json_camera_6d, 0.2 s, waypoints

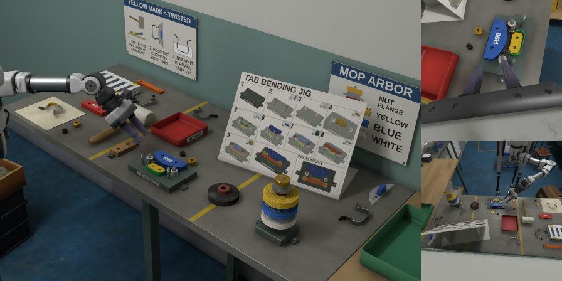R -223 -16 1801, 65 73 20, -29 48 -83, 38. Base. Camera 1816, 2 -86 -52
{"arm": {"position": [-0.223, -0.016, 1.801], "rotation": [0.702, -0.478, -0.528, -0.292, 0.483, -0.826], "gripper": 0.038}, "base": [0.000, 0.000, 0.000]}

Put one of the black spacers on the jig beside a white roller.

{"arm": {"position": [-0.274, -0.032, 1.825], "rotation": [0.737, -0.545, -0.400, -0.087, 0.510, -0.856], "gripper": 0.038}, "base": [0.000, 0.000, 0.000]}
